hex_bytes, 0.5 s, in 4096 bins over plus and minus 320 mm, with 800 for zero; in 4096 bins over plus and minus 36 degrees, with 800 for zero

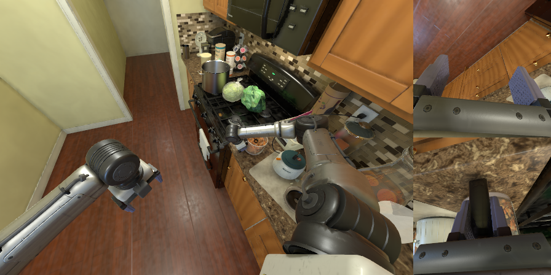R 218 695 505, 48 87 15, -30 0 96, 26. L -189 426 145, 0 100 0, 58 0 81, 94. Base. Head -54 50. Camera 1657, 0 77 64, 100 0 0

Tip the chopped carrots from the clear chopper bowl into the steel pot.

70F83365F7C97FE7C1FF8800800800800800800000800800800800800
